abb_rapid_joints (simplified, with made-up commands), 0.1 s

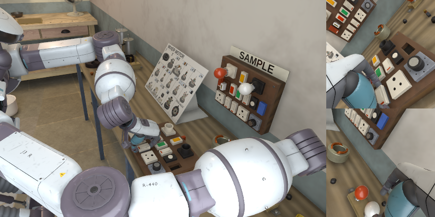R joints 126 63 -85 57 110 -65 -39, 868 -623 115, 1 1 -100, 87 50 1, 32, tips 21 21 153, 21 94 155, 9 54 93. L joints 132 -6 -96 102 64 -108 101, 579 -256 61, -1 30 -96, -100 -3 0, 27, tips 21 -24 153, 22 -89 155, 9 -55 79. Torso joints 302. Camera 314 -902 686, 39 74 -54, 90 -44 4
T_ROB_R: MoveAbsJ [126.3,63.0,-85.1,57.4,110.3,-65.3,-39.5], v10, fine, tool0;
T_ROB_R: g_MoveTo 32.5;
T_ROB_R: Set_thumb [21.0,21.4,153.3];
T_ROB_R: Set_index [21.4,94.5,154.8];
T_ROB_R: Set_middle [8.5,54.0,92.9];
T_ROB_L: MoveAbsJ [131.8,-6.4,-96.4,102.0,64.1,-108.0,100.9], v10, fine, tool0;
T_ROB_L: g_MoveTo 27.3;
T_ROB_L: Set_thumb [21.3,-24.1,153.3];
T_ROB_L: Set_index [22.5,-88.5,154.5];
T_ROB_L: Set_middle [9.0,-55.2,79.2];
Set_torso [302.1];

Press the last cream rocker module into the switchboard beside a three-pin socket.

T_ROB_R: MoveAbsJ [126.2,63.0,-85.1,57.3,110.4,-65.3,-39.5], v10, fine, tool0;
T_ROB_R: g_MoveTo 32.4;
T_ROB_R: Set_thumb [21.1,21.1,153.3];
T_ROB_R: Set_index [21.2,94.8,154.8];
T_ROB_R: Set_middle [8.5,54.6,92.5];
T_ROB_L: MoveAbsJ [131.7,-6.4,-96.4,101.9,64.2,-107.8,100.7], v10, fine, tool0;
T_ROB_L: g_MoveTo 28.4;
T_ROB_L: Set_thumb [21.3,-23.4,153.3];
T_ROB_L: Set_index [22.5,-89.4,154.6];
T_ROB_L: Set_middle [9.1,-55.2,79.1];
